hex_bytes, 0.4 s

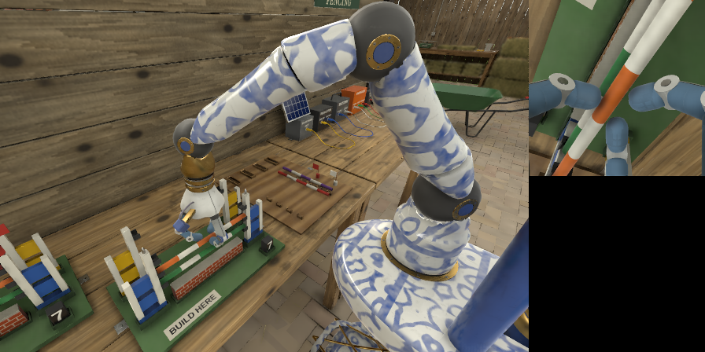R -134 438 428, -2 100 -2, -73 0 69, 23, tips 0 -22 133, 16 9 132, -16 9 132. Base. Camera 1407, 0 53 85, 100 0 0

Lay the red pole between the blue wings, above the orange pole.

8028007DD800800800C898008008007F47FB803800800800800800800
